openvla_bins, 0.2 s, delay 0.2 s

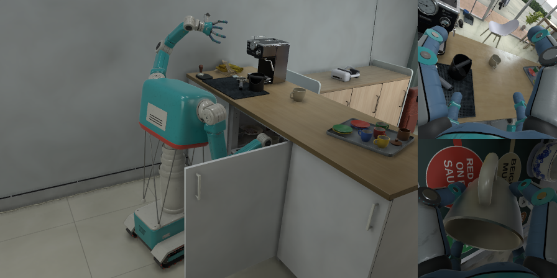R 406 138 2202, 44 60 67, 89 -19 -42, 70, tips 0 -43 123, 42 0 123, 0 41 123, -44 0 123. L 84 -662 2266, 95 17 27, 30 -77 -56, 120, tips 0 67 123, 66 0 123, 0 -66 123, -67 0 123. Base. Camera 1618, 3 -90 -43

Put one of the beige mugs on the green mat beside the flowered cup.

128 128 128 128 128 128 112 128 128 128 127 128 128 128 128 128 128 128 128 128 128 128 128 128 128 242 128 128 128 128 128 128 128 128 128 128 128 128 141 128 128
